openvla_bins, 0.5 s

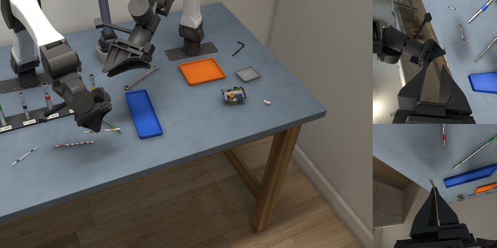R -251 13 1199, 47 50 72, -20 -74 64, 4. L -216 -147 1187, -42 90 -12, 24 24 94, 31. Camera 977, 4 -70 -71

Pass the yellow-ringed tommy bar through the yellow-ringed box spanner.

128 78 102 138 181 177 0 128 128 128 128 128 128 106
